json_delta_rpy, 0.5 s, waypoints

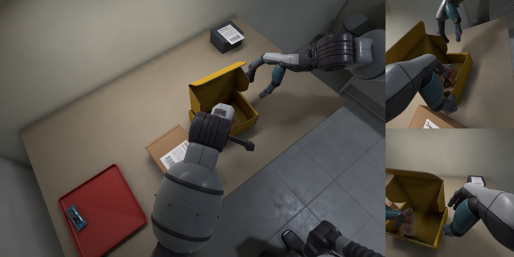R 679 -124 148, 7 50 -86, 98 -19 -3, 61, tips 22 17 153, 30 99 155, 6 99 155. L 628 84 113, 0 -1 -100, -63 78 0, 35, tips 23 -20 140, 23 -96 141, 9 -54 93. Base. Camera 413 335 776, 38 -24 -89, -61 -79 -4

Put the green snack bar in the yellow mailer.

{"right": {"position": {"x": 0.4, "y": -0.1, "z": -0.3}, "rotation": {"roll": -0.1, "pitch": 0.0, "yaw": 0.0}, "thumb": {"thumb_x": -0.1, "thumb_y": 0.3, "thumb_z": 0.0}, "index": {"index_x": 0.0, "index_y": -0.5, "index_z": 0.5}, "middle": {"middle_x": 0.2, "middle_y": -0.7, "middle_z": 0.1}}, "left": {"position": {"x": -8.2, "y": 126.2, "z": 2.9}, "rotation": {"roll": 0.0, "pitch": 0.6, "yaw": -1.6}, "grip": 0.30, "thumb": {"thumb_x": 0.0, "thumb_y": 0.1, "thumb_z": 0.0}, "index": {"index_x": 0.0, "index_y": -1.1, "index_z": 0.0}, "middle": {"middle_x": 0.0, "middle_y": 0.0, "middle_z": 0.1}}, "base": {"forward": 0.1, "left": 0.0, "turn_left": 0.0}}
